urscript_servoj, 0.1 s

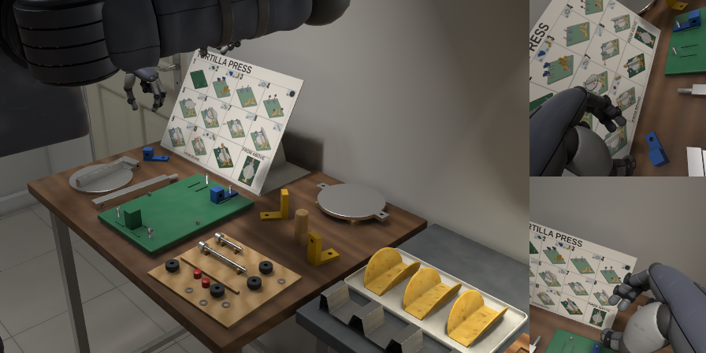R joints 94 14 -91 109 53 -71 107, 486 125 384, -1 40 -92, 100 6 1, 29, tips 15 25 124, 23 69 125, 6 69 126, -10 40 66, -21 39 60. L joints 6 53 3 82 82 -71 -54, 483 465 159, 0 0 -100, -74 67 0, 38, tips 15 -20 124, 24 -73 125, 6 -73 125, -10 -40 66, -21 -39 60. Torso joints 920. Base. Camera -164 -884 699, 55 70 -46, 79 -61 0
servoj([1.6472, 0.2376, -1.5963, 1.9046, 0.9249, -1.2464, 1.8744]) # right
rq_move(178) # right
set_thumb([0.015, 0.025, 0.124]) # right
set_index([0.023, 0.069, 0.125]) # right
set_middle([0.006, 0.069, 0.126]) # right
set_ring([-0.010, 0.040, 0.066]) # right
set_little([-0.021, 0.039, 0.060]) # right
servoj([0.1072, 0.9259, 0.0481, 1.4382, 1.4252, -1.2306, -0.9482]) # left
rq_move(155) # left
set_thumb([0.015, -0.020, 0.124]) # left
set_index([0.024, -0.073, 0.125]) # left
set_middle([0.006, -0.073, 0.125]) # left
set_ring([-0.010, -0.040, 0.066]) # left
set_little([-0.021, -0.039, 0.060]) # left
set_torso([0.920])
set_base([0.000, 0.000, 0.0000])

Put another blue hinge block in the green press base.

servoj([1.6471, 0.2384, -1.5963, 1.9050, 0.9249, -1.2460, 1.8741]) # right
set_thumb([0.015, 0.024, 0.125]) # right
set_middle([0.006, 0.068, 0.126]) # right
servoj([0.1258, 0.8566, 0.0026, 1.3124, 1.4060, -1.1765, -1.0800]) # left
rq_move(154) # left
set_middle([0.006, -0.074, 0.125]) # left
set_ring([-0.010, -0.040, 0.067]) # left
set_base([0.000, 0.000, -0.0001])
